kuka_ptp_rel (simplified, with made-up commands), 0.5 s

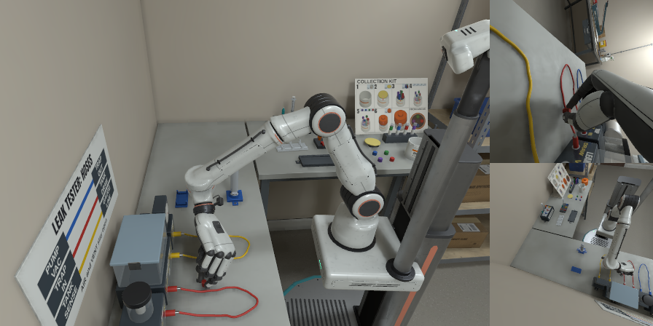R joints -8 24 102 -103 -86 36, 564 256 33, 34 44 -83, -77 64 3, 0, tips 21 50 176, 23 79 178, 9 63 99, -14 57 89, -30 56 80. Torso joints 474. Base. Camera 457 884 863, 0 -84 -55, -100 -2 2

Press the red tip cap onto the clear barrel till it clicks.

PTP_REL {A1 7.24, A2 -8.74, A3 4.51, A4 0.47, A5 -3.13, A6 5.34}
SET_middle({middle_x 0.1, middle_y 0.4, middle_z -5.5})
SET_ring({ring_x -0.6, ring_y 1.4, ring_z -6.2})
SET_little({little_x -0.8, little_y 1.1, little_z -4.5})
